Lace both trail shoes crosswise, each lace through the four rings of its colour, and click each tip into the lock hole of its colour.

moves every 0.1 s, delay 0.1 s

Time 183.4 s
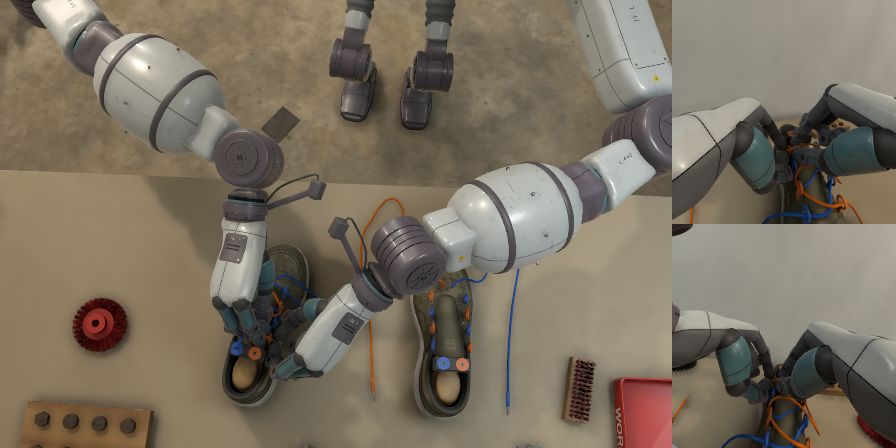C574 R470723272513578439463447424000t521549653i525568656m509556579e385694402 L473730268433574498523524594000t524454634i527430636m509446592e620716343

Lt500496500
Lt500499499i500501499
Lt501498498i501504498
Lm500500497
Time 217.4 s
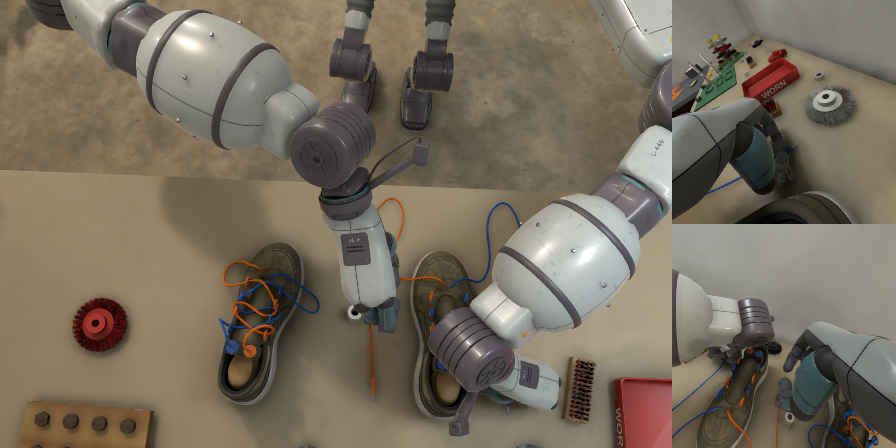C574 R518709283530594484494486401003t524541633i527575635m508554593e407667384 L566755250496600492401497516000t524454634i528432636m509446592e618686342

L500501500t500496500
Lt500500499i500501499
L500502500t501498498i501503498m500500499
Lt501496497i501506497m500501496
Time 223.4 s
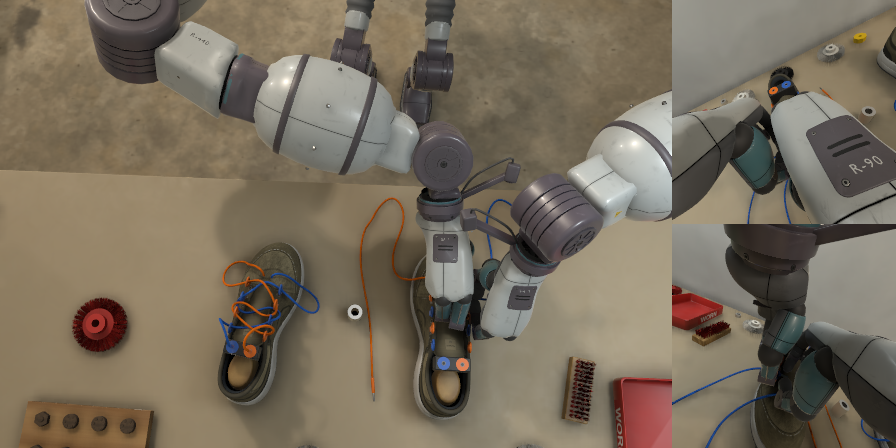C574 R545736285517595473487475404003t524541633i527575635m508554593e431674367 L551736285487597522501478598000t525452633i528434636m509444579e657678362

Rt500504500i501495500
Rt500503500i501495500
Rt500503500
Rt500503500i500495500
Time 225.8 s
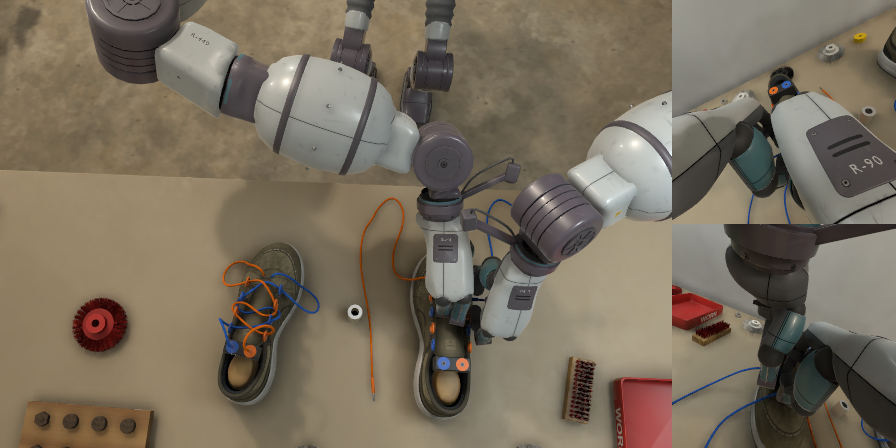C574 R545736285517595473487475404000t524549633i528566636m509555582e432674367 L551736285487597522501478598003t524459633i527425636m509446590e657678362

Rt502509495i502491495m500500498 L502496500
R499500500 L505493499m500500501
R499499500500500502500 L507491498
R498498500500500505500 L509491498
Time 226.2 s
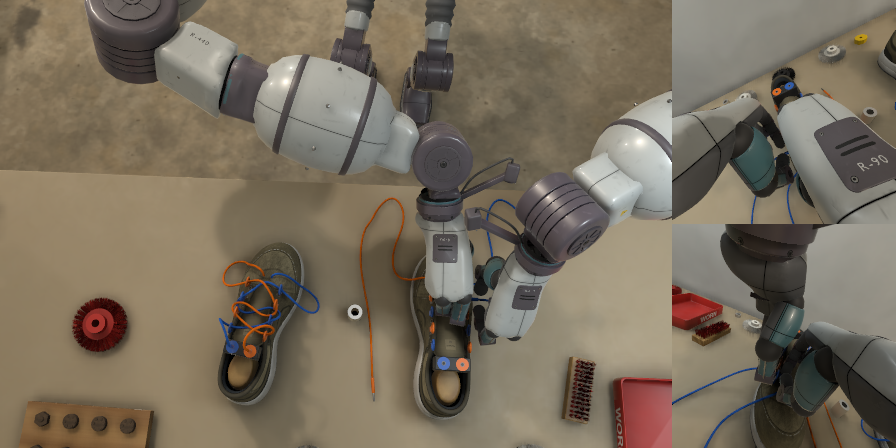C574 R545736285517595473487475404000t524549633i528566636m509556579e431674367 L553734285487597522501478598003t524458633i526425636m509445592e658678363

R496497500501500508500t501507497i501494497m500500499 L511490498
R495496500501500511500t500504498i500496498 L513490497
R495495500501500512500 L514491497
R494496501502501512500 L514492498
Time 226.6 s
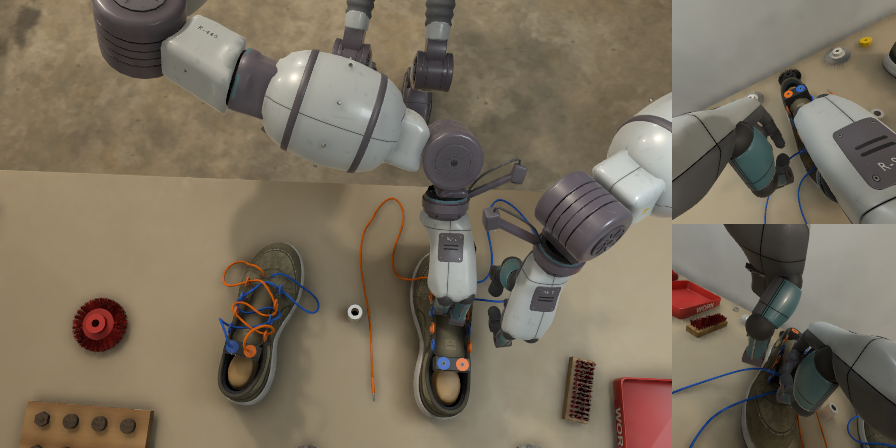C574 R542735285504597474490475404000t524549634i528566636m509556579e435670367 L558730284487597522501478598003t524458633i526425636m509446593e660677365

R495496500501501511500 L513492498
R496497500501500509500 L510493498e503495504
R497497500501500506500e509489500 L507495498
L504498499
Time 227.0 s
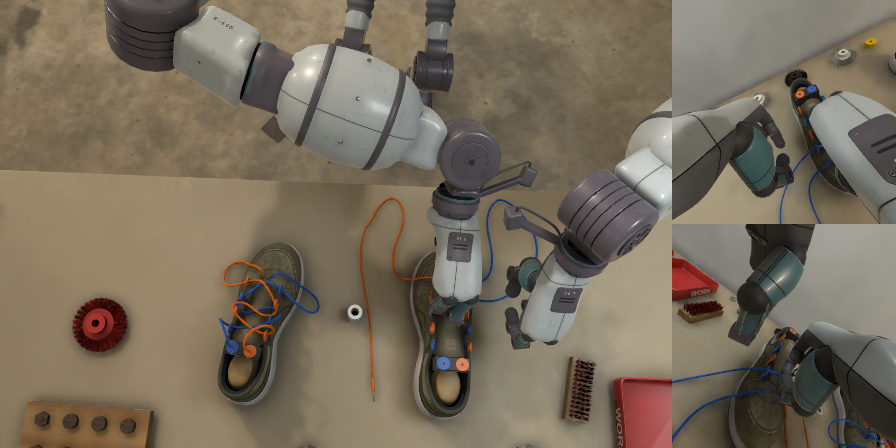C574 R540733285490597476494475403000t524549634i528566636m509556578e440664366 L563727283487597522501478598003t524458633i526425636m509446593e663676367

R499498500500500501500
R500501500500500501500
R500500499
hold
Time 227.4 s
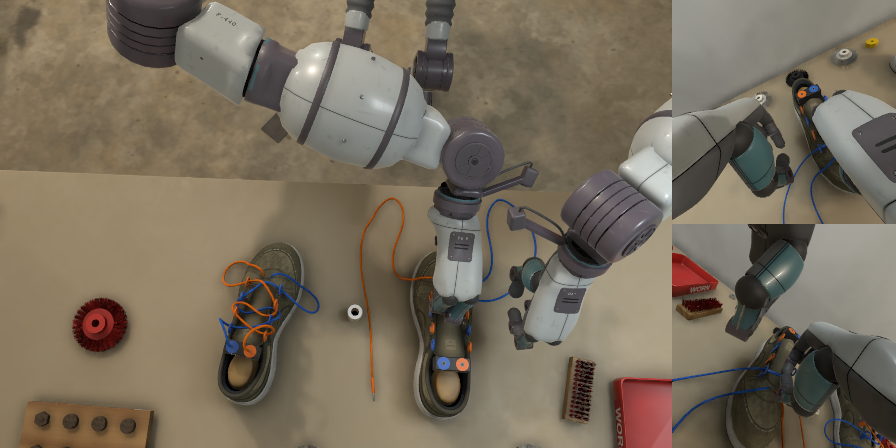C574 R539733285488596476494475403000t524549634i528566636m509556578e441662366 L564726283487597522501478598003t524458633i526425636m509446593e664675368

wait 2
Lt500501501i500499502
Lt500508508i497489511
Lt500527519i496470519
Lt500544519i496457516
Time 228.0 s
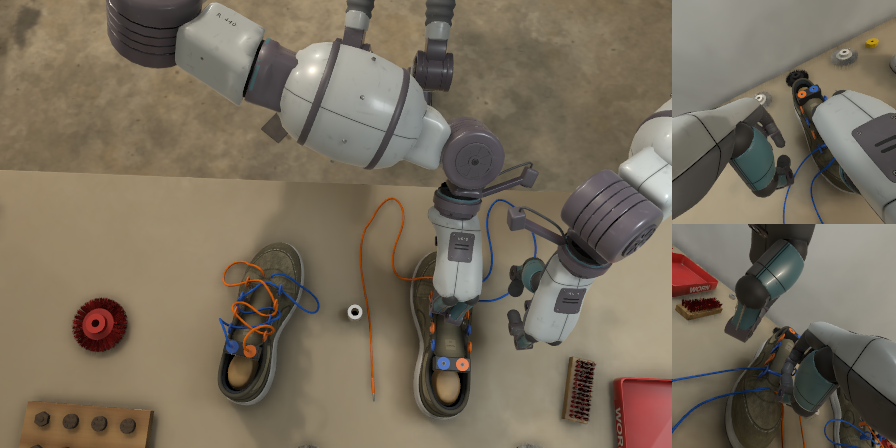C574 R539733285488596476494475403000t524549634i528566636m509556578e441662366 L564726283487597522501478598006t524460635i526422640m509446593e663675368

Lt500543511i498463506
Lt499530501
Lt497514497i500489497
hold
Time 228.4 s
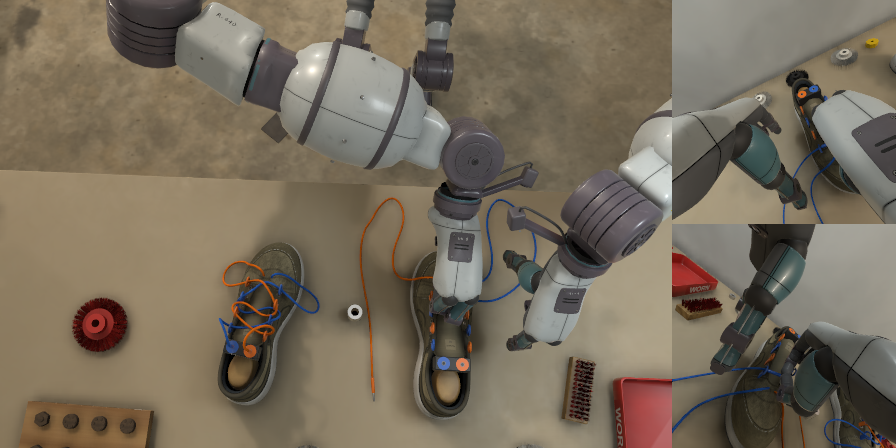C574 R539733285488596476494475403000t524549634i528566636m509556578e441662366 L564726283487597522501478598077t524508654i522377655m509446593e663675368

hold
hold
hold
R499499501 Lt500492502i500502501
R498498501 Lt500489502i500506502
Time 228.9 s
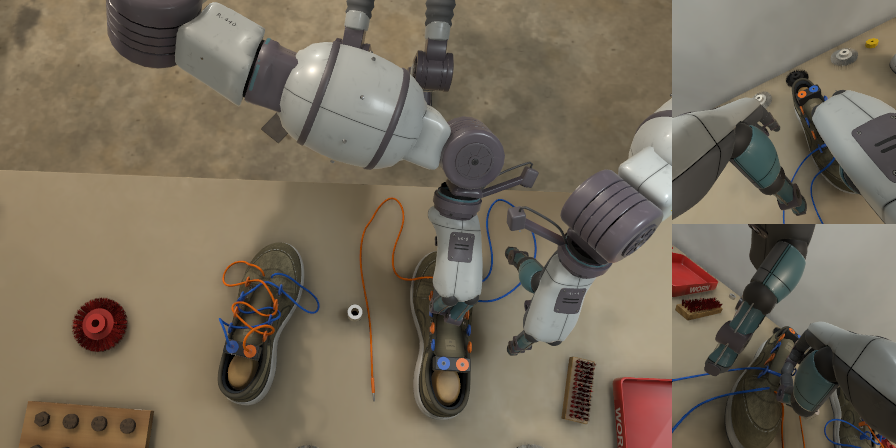C574 R539733285488596476494475403000t524549634i528566636m509556578e441662366 L564726283487597522501478598085t521514652i522370653m509446593e663675368

R495497501 Lt500486501i500509502
R493496501 Lt500488500i500510501
R492495501 Lt500490500i500510500
R493496501500500499500 L500499500t500491500i500510500
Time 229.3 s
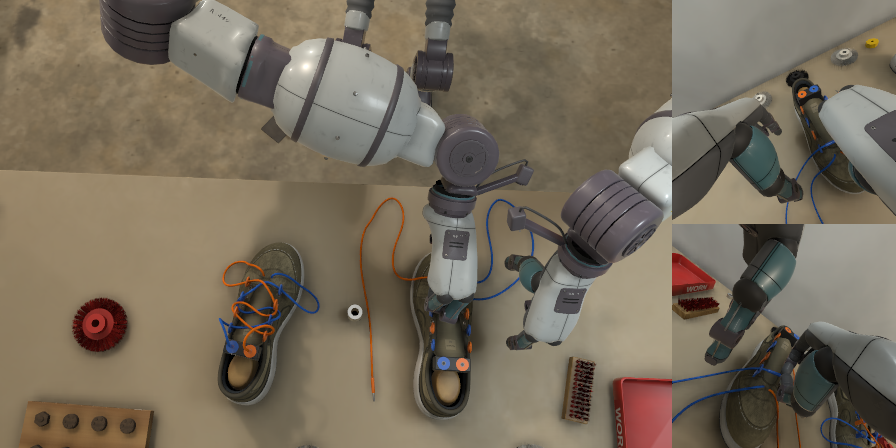C574 R537731286488596476494475403000t524549634i528566636m509556578e439661367 L564726283487597522501478598063t522498653i522382655m509446593e664675368

R494496499501500497500 L499497500497499501500t500490500i500510500
R495495497502501495500 L497494500493500503500t500489500i500511500
R496495496503502491500 L500491501490500505500t500490500i500510500
R499495495504502489500 L505488501488500506500t500491500i500510500
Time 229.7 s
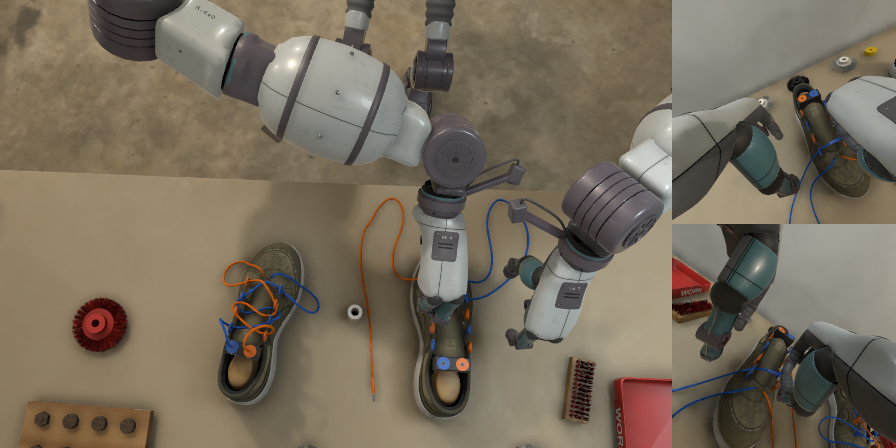C574 R535729285493597478491478403000t524549634i528566636m509556578e436662369 L563724282484598515502485599045t522486654i522395655m509446593e665676369

R500495494504501488500 L509488500486500506500t500492500i500511500
R501495494504501487500 L509488500485501506500t500492500i500511500
R500496494505502487500i501495497 L502489501486501507500t500491500i501511500
R499495493504502487500 L495489501486500507500t500491500i501511500
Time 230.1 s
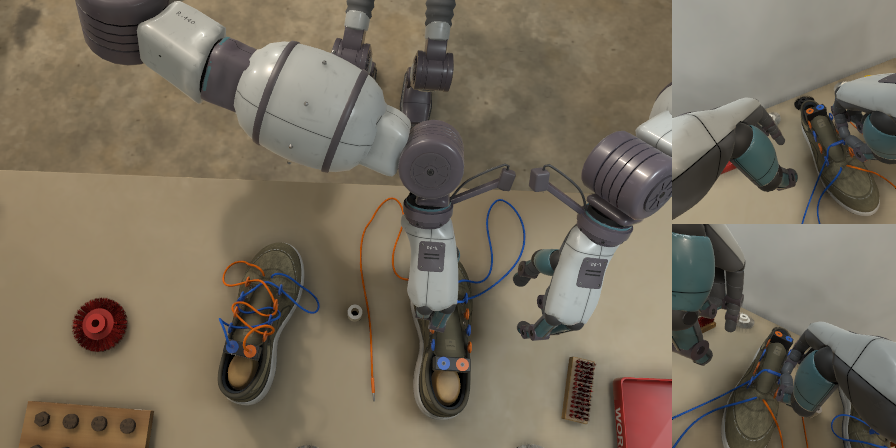C574 R536727283511598484486486402000t524549634i528566636m509556578e430666370 L566719281475597495503506600029t522476654i522408655m509446593e674679377

R500496493504502487500 L488489501486500507500t500490500i501511500
R499497494504502487500t501505497 L484489501486501507500t500490500i501511500
R499496495504501488500 L477490502487501506500t500490500i501506500e500504499
R500497495503501490500 L473493502488500506500t500496500i501505500e494504494
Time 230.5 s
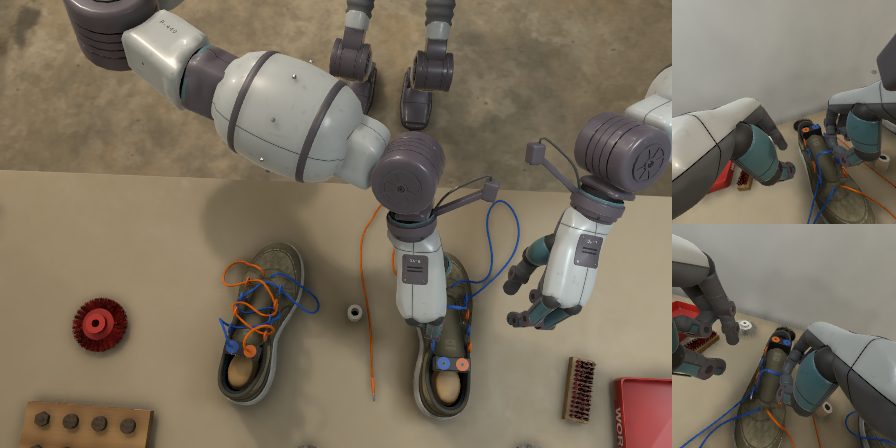C574 R536725281527596489481494402000t524549633i528566636m509556578e425672371 L561714281466591477502525597013t522466654i523420655m509446593e678683381

R500497496502501493500e495505502 L476498500492500504500i500501500e494504491
R500499498502501496500 L484504499495500502500t500497499i501506499m500500499
R501499499501500498500 L488507497t500498500i500501500m499500500
R501501500500500499500 L489511498t500496499i500504499
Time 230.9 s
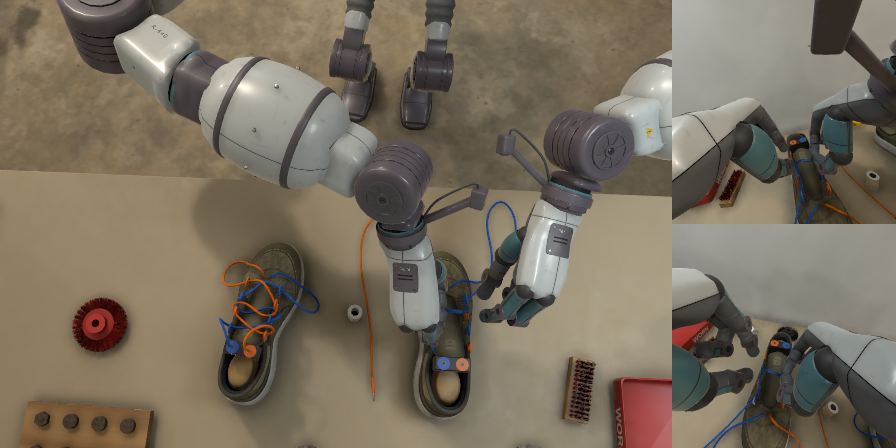C574 R537724279538592493480501402000t524549633i528566636m509556578e423674372 L550713281461586466500537593004t522460653i524426655m509445592e676685378

L491509498t500499500i500499500m500500501
R499500500 L494506498i500499500
hold
hold
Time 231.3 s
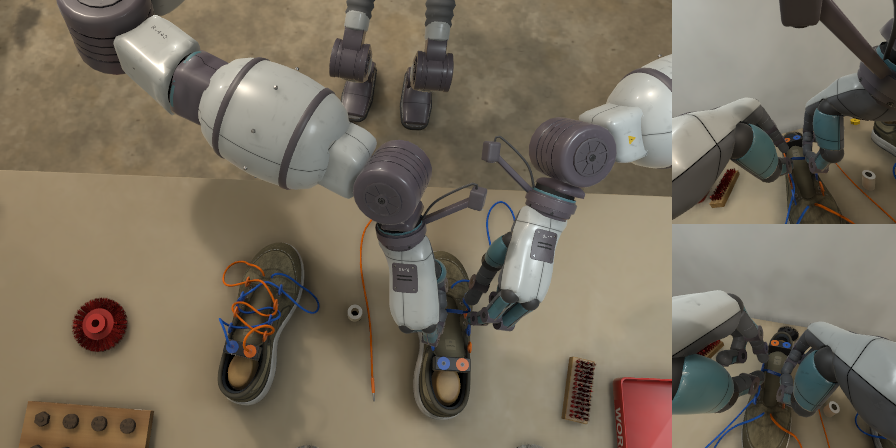C574 R536724279538592493480501402000t524549633i528566636m509556578e422675372 L547716280461585466500537593002t522458653i524426655m508446593e673686375

L500500500
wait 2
L499501500
L497503500
L494505500500501499500
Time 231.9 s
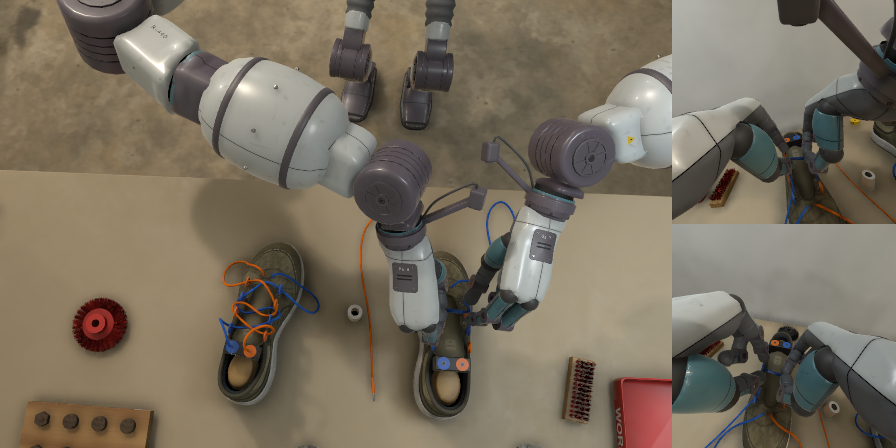C574 R537724279538592493480501402000t524549633i528566636m509556578e422675372 L547716280461585466500537593003t522458653i524425655m509445593e673686375

L493506499
L493506498500500499500
L494506499
L496505499
